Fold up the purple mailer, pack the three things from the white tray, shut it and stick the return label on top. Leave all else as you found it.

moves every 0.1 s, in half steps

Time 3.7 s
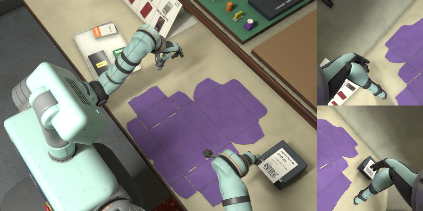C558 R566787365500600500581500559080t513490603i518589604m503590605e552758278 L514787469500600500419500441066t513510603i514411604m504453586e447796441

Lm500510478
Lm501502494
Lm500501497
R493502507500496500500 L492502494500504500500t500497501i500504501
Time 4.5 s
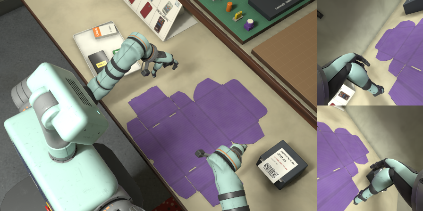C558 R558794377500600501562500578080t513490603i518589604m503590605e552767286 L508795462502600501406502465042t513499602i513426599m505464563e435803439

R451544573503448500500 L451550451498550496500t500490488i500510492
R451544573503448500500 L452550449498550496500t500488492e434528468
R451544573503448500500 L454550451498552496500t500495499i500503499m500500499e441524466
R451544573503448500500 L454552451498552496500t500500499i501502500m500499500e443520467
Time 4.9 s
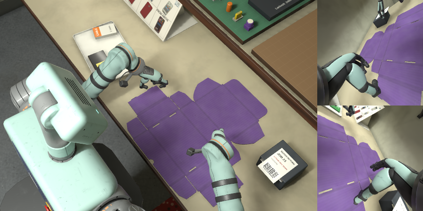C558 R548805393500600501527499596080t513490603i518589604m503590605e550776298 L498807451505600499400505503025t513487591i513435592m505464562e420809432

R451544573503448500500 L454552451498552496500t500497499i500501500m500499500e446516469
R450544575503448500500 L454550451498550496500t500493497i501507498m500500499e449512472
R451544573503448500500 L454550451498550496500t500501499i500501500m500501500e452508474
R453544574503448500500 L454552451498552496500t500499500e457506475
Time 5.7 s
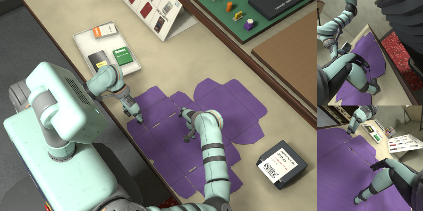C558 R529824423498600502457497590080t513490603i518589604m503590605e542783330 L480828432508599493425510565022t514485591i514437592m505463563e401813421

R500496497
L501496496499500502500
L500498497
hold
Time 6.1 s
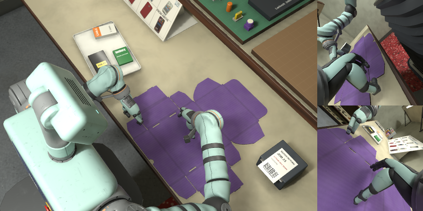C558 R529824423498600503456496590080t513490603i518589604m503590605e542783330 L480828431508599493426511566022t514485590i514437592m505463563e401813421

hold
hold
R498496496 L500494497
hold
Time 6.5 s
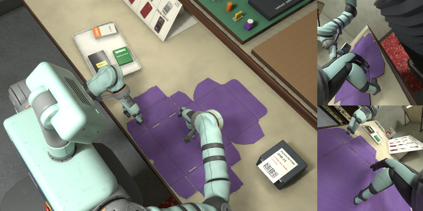C558 R529824423498600503456496590080t513490603i518589604m503590605e542783329 L480828431508599493426511566022t514485590i514437592m505463563e401813421

R500496497 L498496499
hold
hold
R498498499 L500498497
R496508499 L498506496
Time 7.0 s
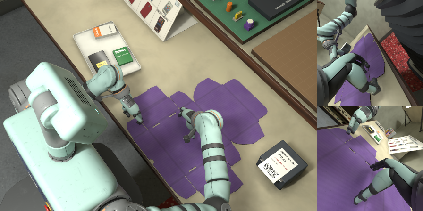C558 R529824423498600503456496590080t513490603i518589604m503590605e542783329 L480828431508599493426511566022t514485590i514437592m505463563e401813421

R493520503 L499514494
R494520501 L501510496
R497518498 L500502497
R498516499
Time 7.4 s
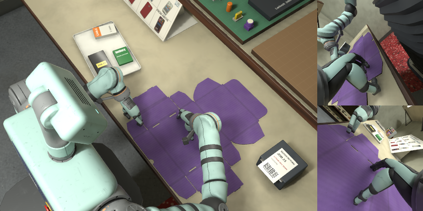C558 R528828424498600504456496590080t512489603i518589604m503589605e541785330 L480830431508599493426511566022t514485590i514437592m505463563e401813419

R500518497
R500520497
Rt501502501
Rm501501501
Rt502503501
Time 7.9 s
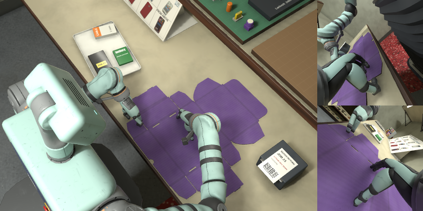C558 R528828424498600504456496590080t512487602i518589604m503589604e540785330 L480830431508599493426511566022t514485590i514437592m505463563e401813419

Rm501502501
Rt502504501
Rt502505502 L502498501
Rm501503502 L502498504
hold
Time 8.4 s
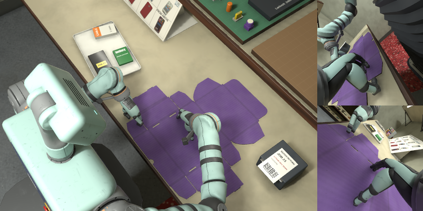C558 R528828424499600504456496590080t512488603i518589604m503589605e540785330 L480830431508599493426511566022t514485590i514437592m505463563e402813420

Rt502505502
Rt502505502
hold
Rt502505502 L503500500502500501500
R501518498m501503500 L504506498504500505500
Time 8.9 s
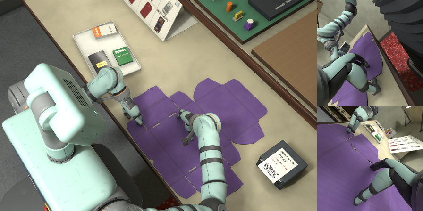C558 R528828424498600505456495590080t512489603i518589604m503589606e540785330 L480830431508599493426510566022t514485590i514437592m505463563e402813419

R501516498 L505508496504500505500
Rt502505502 L507504493
R498516499 L507500493
L507500490t499500500i499498501
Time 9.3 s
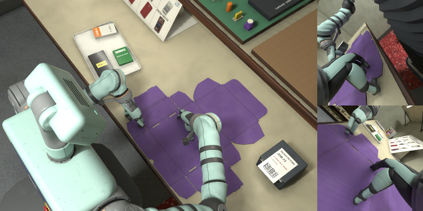C558 R528828424499600504456496590080t513489603i518589604m504590606e540785330 L481831430505600495426507567022t514485590i514438591m505463563e403813419

L506498492496500495500
L506494495489500488500i499497501e501506478
Rm500503500 L505490496484500484500t500498500i500499500
Rt503506502 L502486497484500484500
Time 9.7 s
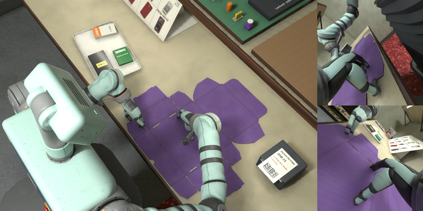C558 R528828424499600504456495590080t512489603i518589604m504590605e540785330 L482830429512599489427517566025t514487591i513436592m505463563e403814417

L502480497485500482500t499496499
L504474498485500482500i500501500
L506468495485500482500t499495498
Rt504507502 L507462490484500484500t500494498
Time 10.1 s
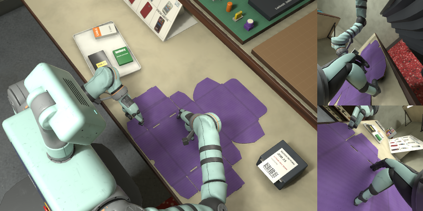C558 R528828424499600504456496590080t511488603i518589604m504590605e540785330 L482825428525594478430533563024t513486591i513437592m505463563e401814416

L509460487484500484500t500496499
Rt505507502 L511462484486500485500t500501500e496498502
Rm499502500 L514466480488500486500e498498503
L516468477489500488500
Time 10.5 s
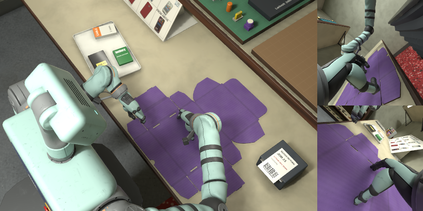C558 R528828424499600504456496590080t512489603i518589604m504590605e541785330 L485817424535588469434547559021t513483590i513437592m505463563e401814416

Rm499501500 L518472474491500489500
L520478472491500489500e503502495
Rt505508503 L521488471493500493500e501500498
L520496472e504500498
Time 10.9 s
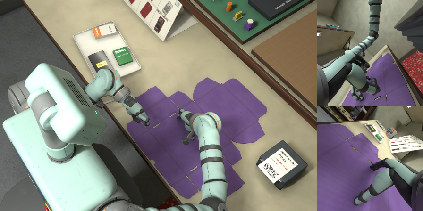C558 R528828424499600503456496590080t512489603i518589604m504590605e541785330 L490813417541584463438555556022t513484590i513437592m505463563e402814415

Rt506508503 L509506480504500505500e493498507
Rm499501501 L487516491511498512500e476494513
L480516498511496512500e474494506
Rm499500501 L487508501
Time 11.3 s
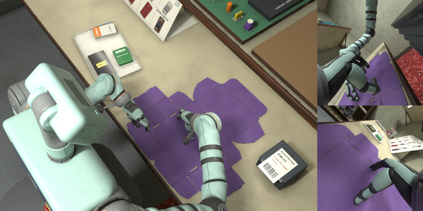C558 R528828424499600504456496590080t512489603i518589604m504590605e540785330 L489815415536588469433547558022t513484590i513437592m505463563e398813416

hold
Rm499500501
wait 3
Rt506508502
Rm499499501 L500500500
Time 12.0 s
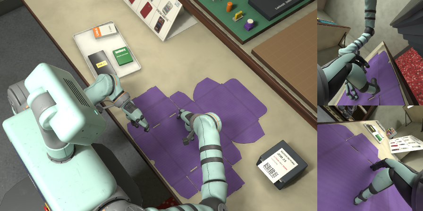C558 R528828424499600504456496589080t512489603i518589604m504590605e540785330 L488816415535588469433547558022t513484590i513437592m505463563e398813416

hold
hold
hold
Rt507508503 L486512527509500511500
L472528554519500521500
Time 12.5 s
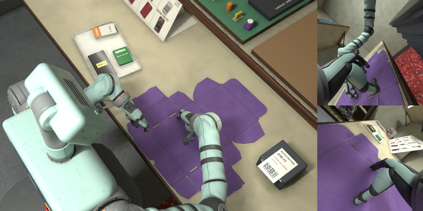C558 R528828424499600504455496589080t512489603i518589604m504590605e540784330 L488817415534589470433546558022t513484590i513437592m505463563e397813418

L469534561522500525500e487484550
L473534556522502525500e493486541
Rm499499501 L481538538519500521500
Rt507509503 L489538519516500519500
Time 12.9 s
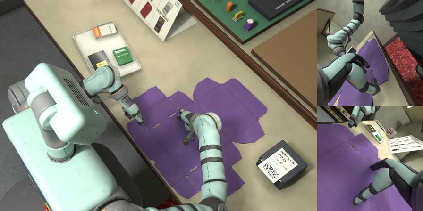C558 R528828424499600504455496589080t513489603i518589604m504590605e540785330 L481826429516598487426520564022t513484590i513437592m505463563e395810427

L495530507511500512500
L500520500
L503510495
L505502493
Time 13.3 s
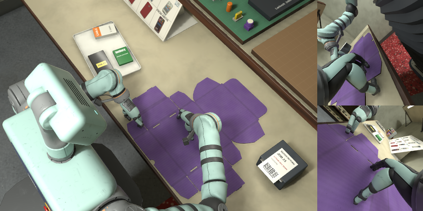C558 R528828424499600504455496589080t513490603i518589604m504590605e540785330 L480831429510599492425513565022t513484590i513437592m505463563e395810427

Rm498498501 L507502490t501500501
L510500490
hold
Rt506508503
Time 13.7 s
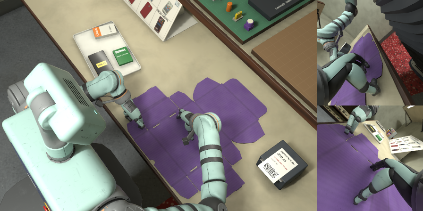C558 R528828424499600504455496589080t513489603i518589604m503590605e540785330 L481831428510599492425513565023t513486590i513437592m505463563e396810426

L503502495
Rm499499501
hold
L505500493493500495500
L505496493490500490500t502498501
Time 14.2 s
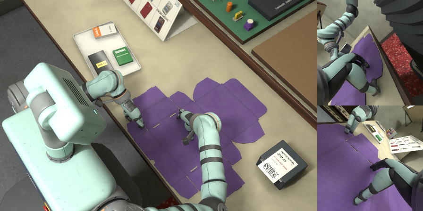C558 R528828424499600504455496589080t513489603i518589604m503589605e540785330 L481831428512599490426516565024t513486591i513437592m505463563e396810426

Rt506509503 L505494493489498488500
L503492495489498488500t502497500
Rt507510503 L503488495488500486500t502496499e498506482
L503484495488500486500
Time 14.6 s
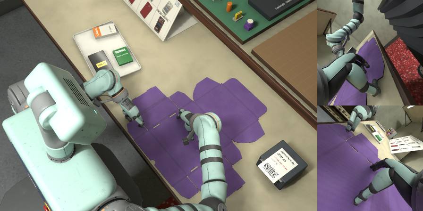C558 R528828424499600504455496589080t512489603i518589604m503589605e540785330 L482829428520597483427526563025t513487592i513437592m505463563e395811423

L503480495488500486500t502494498
Rm499499501 L505476493486500485500
L507468490486500485500t501493498
L508466489488500486500t501493498
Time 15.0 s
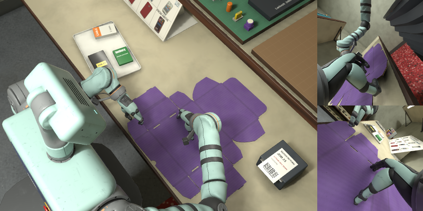C558 R528828424499600504455496589080t512489603i518589604m503589605e541785330 L482823427530592473431540560024t515487591i513437592m505463563e394811422

L507478490492500490500t501493498
Rm500500501
Rt508510502 Lt501494499
hold
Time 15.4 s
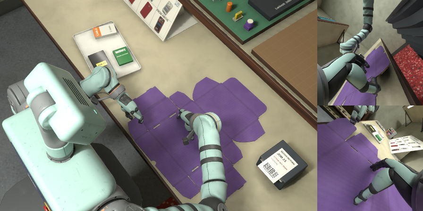C558 R528828424499600504455496589080t512489603i518589604m503589605e540785330 L483821426533590472432543560021t515484589i513437592m505463563e393811422

hold
L510484485495496497500t500496500
L517470475493496493500t500496501e511508481
L523470470491498491500t499497501e516510477
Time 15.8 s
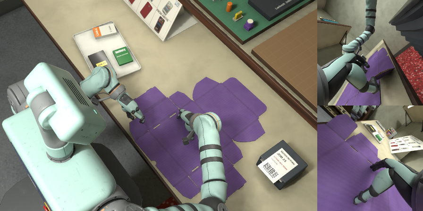C558 R528828424499600504455496589080t513490603i518589604m503589605e541785330 L485817424536588470433547557019t514482589i513437592m505463563e394811421

Rt507510503 L526476467492498490500e517510475
L526484467492498490500t499499503e518512471
L526494467493500493500t499502503e518512471
L513506468500498503500t499504504e510506472
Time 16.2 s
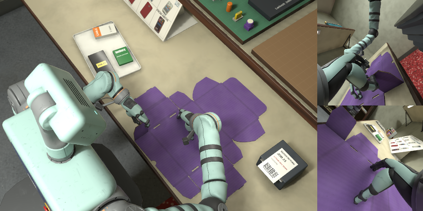C558 R528828424499600504456496590080t513490603i518589604m503590605e541785330 L490814417540585466435552555017t514479590i513437592m505463563e398813417

L501514471508496510500t499506504
Rt507508503 L495508482507498507500t499505502
hold
Lt500503500
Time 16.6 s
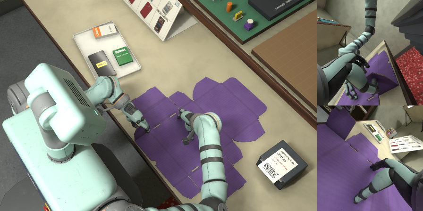C558 R528828424499600504456496589080t513491604i518589604m504590605e541784330 L489816414537588470431547556022t512485593i513437592m505463563e398814413

hold
Rt506507502 Lt501501499
Lt501500499
Lt501498499i500502500
Rt506507502 L498500499502498501500t501499499i501505500
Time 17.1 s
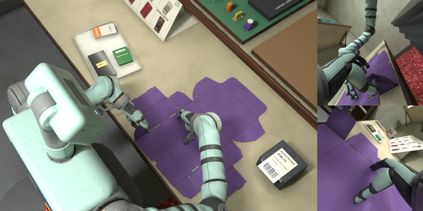C558 R528828424499600504456496590080t513490604i518589604m504590605e540784330 L489816414537588470432547556024t513486592i513437592m505463563e398814414

L496502499502498504500t500499499
Rt506507502m499500500 L493502503502498504500i501505500
Rt506506502 L492502504502498504500i500505500
L490504503502498504500i500505500
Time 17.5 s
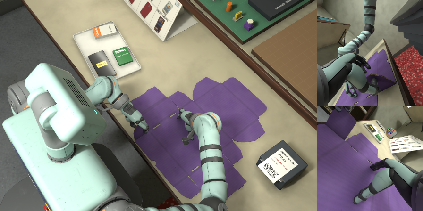C558 R528828424499600504456496590080t513490603i518589604m504590605e540784330 L488817414535590473429544555020t513486591i514443592m505463563e396813414

Rt505506502 L490504503503498502500i500505500
L491504506503500502500i501505500
Rm499500501 L491504506502500504500i501505500
L492502504i501505500
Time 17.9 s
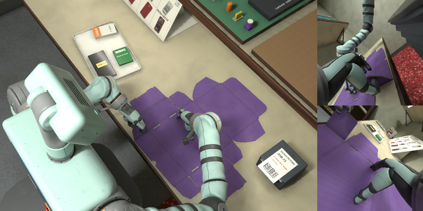C558 R528828424499600503456496590080t513490603i518589604m503590605e540784330 L485818415533591475428541556017t513486591i515449592m505463563e395813414

L495500504502500501500i500505500
L496500502i500505500
L496500502i500505500
L496500502t500499500i500501499
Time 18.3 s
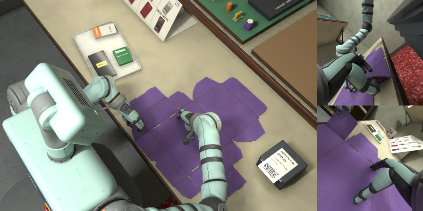C558 R528828424499600504456496590080t513490603i518589604m503590605e540784330 L484819416532591475428541556014t513486591i516454592m505463563e394813414

Rt505505501 Lt501493499i501505497m500500498
Lt501487497i502509494m500500497
L502498501t502483495i503513491
L507492505i502510493m500500497
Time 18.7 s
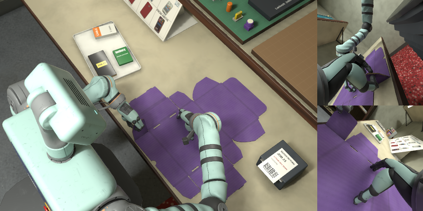C558 R528828424499600504456496590080t513489603i518589604m503589605e540784330 L484819416532591475428541556001t514476589i517463587m505463560e393813414

Rt505506502m500500501 L513486509t502486495i502510495
L518484513500498503500t502486494i502511494m500500497
L522484518505498506500i503512492m500500497
L529486521507498507500t502487493i503512490e536498535
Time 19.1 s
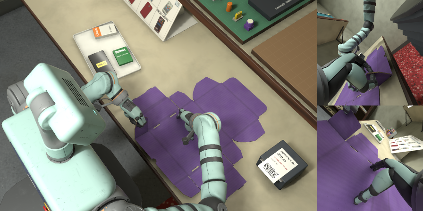C558 R528828424499600504456496590080t512490603i518589604m503590605e540784330 L487816419530593477427538556000t515474591i517462590m505463557e397812420

L536488525508496510500m500500498e542498537
L540494530508494513500m500500498e546494539
L543498533509496511500e547492538
Rt506505502m501499501 L545508534508496510500t500487493i503512489m500500498e547492533
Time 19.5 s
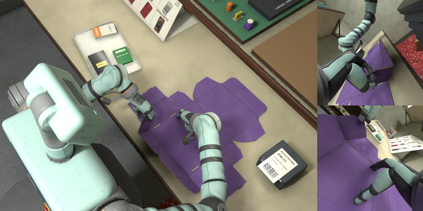C558 R528828424499600504456496590080t512490603i518589604m503590605e540784330 L494814424523596483423528557000t516474591i517462590m505463555e406811429

Rm502499501 L545516534508498510500e546492528
L541522532507500507500e542494517
L534524524504500505500
L510502500500506500500
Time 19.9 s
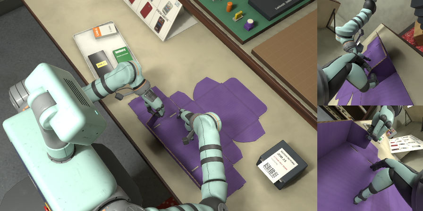C558 R528828424499600504456496590080t513490603i518589604m503590605e541785330 L503819431517598487421521557000t517474591i517462590m505463553e415809433

L481478475497514493500
L463472459494518491500
L458478456492518490500i503513488m500499499e466506486
L472488470493512493500
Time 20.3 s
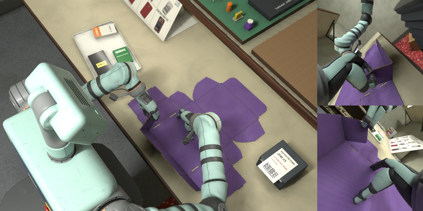C558 R528828424499600504456496590080t514490603i518589604m504590605e541785330 L498815424520597483428526564000t514474591i517462590m505463553e410810433

L489496488
Rt504504501m500498501
Lt502488493i504514486
hold
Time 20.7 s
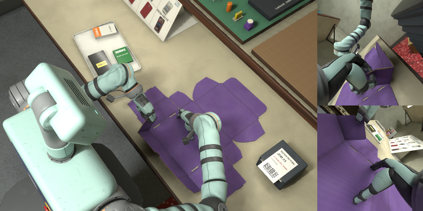C558 R528828424499600504456496590080t514489603i518589604m504590605e541785330 L495814422521596480431529566000t513474591i517462591m505462553e409810432

Rt503505502m499498501
L501498498
hold
Rt503505502
L501498498
Rm499498501
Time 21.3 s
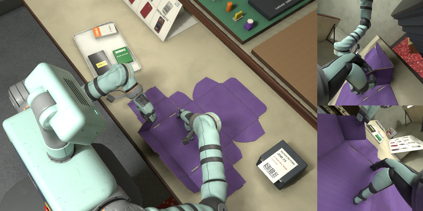C558 R528828424498600504456496590080t513489603i518589604m504590605e540785330 L495814422521596480431529566000t513474591i517462591m505462553e409810432

Rt502505502
L498498499497500498500t501492497i503511490
Rm499497501 L494496501486502485500t500498499i501503497
L492496504477504477500t500501500i500499500
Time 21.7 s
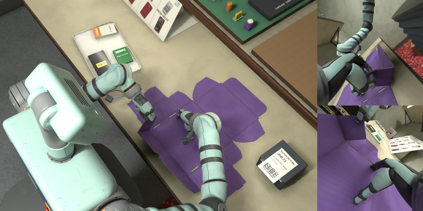C558 R528828424498600504456496590080t513489603i518589604m504590605e540785330 L495814422526594476433535565000t513474591i517462591m505462553e407811430

L498494499484502484500t500502500
L509494491493502495500t500503499i500499500
L514494483500504500500t500503499i499498500
L517494475503508502500t500505500i499492501m500500502e524500500
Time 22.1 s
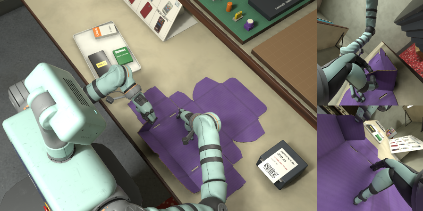C558 R528828424499600504456496590080t513489603i518589604m503590605e540785330 L496813420532590468437545564004t513477590i516460591m505462553e408812427

L521496456507512507500t500511500i498484501m500501504e533500501
Rm500497501 L522502437512516511500t499516500i498482500m500503505e539500503
L514512439512518511500t499515499i498484500m500500504
L506520450511516508500t499511498m500500505
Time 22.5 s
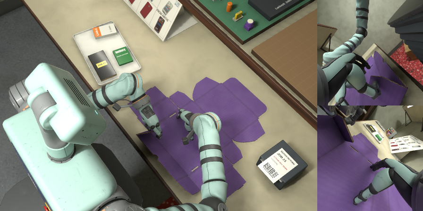C558 R528828424498600504456496590080t513489603i518589604m503590605e540785330 L500814408522594472442535573026t512491591i514442592m505464557e415812428

Rt502506502 L499524460510512507500t500507498i499495500m500499505
L496524471507510505500
L495518482t501501498
L495510489
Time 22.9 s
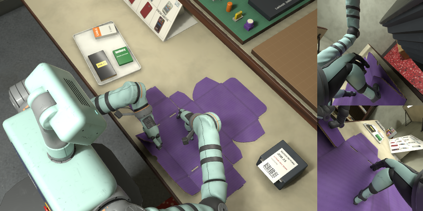C558 R528828424499600504456496590080t513489603i518589604m504590605e540785330 L499820402517596476447529579034t511496591i513437592m505463562e416812426

Lt502498498
L500496503t502498497
L505480521497494498500t502498497e504498505
L505464538492488494500t501499497e499496512
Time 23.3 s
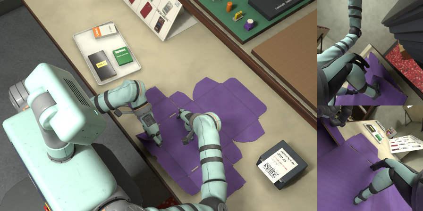C558 R528828424499600504456496590080t513489603i518589604m504590605e540785330 L499818403518595475445531578030t513492591i513437592m505463562e416812426

L500458556487484491500t501499498e485496514
L490462566484478489500t500500498e473496508
Rm499496502 L473472569486476488500t500500499e455500498
L467484567491478491500t499501500e453500497
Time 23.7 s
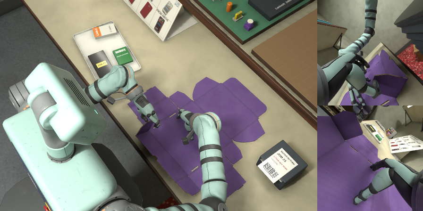C558 R528828424499600504456496590080t513489603i518589604m503590605e540785330 L496810419531590469436544563028t513490591i513437592m505463562e410811428

L496504568500486500500t500499500
Rt502506502 L529522570509494509500t500498500
L546532574511496512500t501496500
L551534577511496512500t501496500e556482539
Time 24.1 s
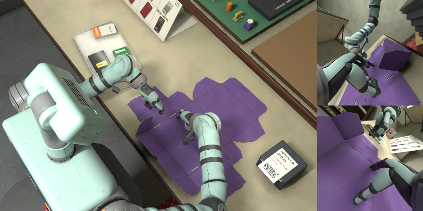C558 R528828424498600504456496590080t513489603i518589604m503590606e540785330 L501815433528592474431538562026t513488591i513437592m505463562e413809435

Rm500496501 L552532578512498511500t500496500e561480535
L552532578514498512500e565474536
L554532577514498515500
L555532575516496516500
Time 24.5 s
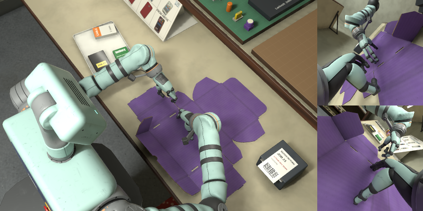C558 R528828424498600504456496590080t513489603i518589604m503590605e540785330 L514823453518597483427524564022t513485591i513437592m505463562e427803443

Rm500496501 L556534566517496517500
L551532553519496518500
L529518528
hold
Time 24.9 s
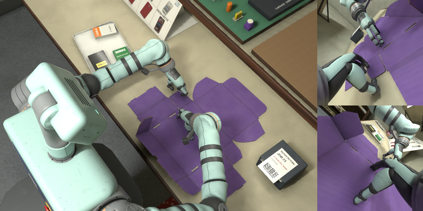C558 R528828424498600504456496590080t513489603i518589604m504590605e540785330 L522829462508599492424512564022t513485591i513437592m505463562e439795448

Rm499495501
Rt501506502 L498498499502500501500
hold
L501502498
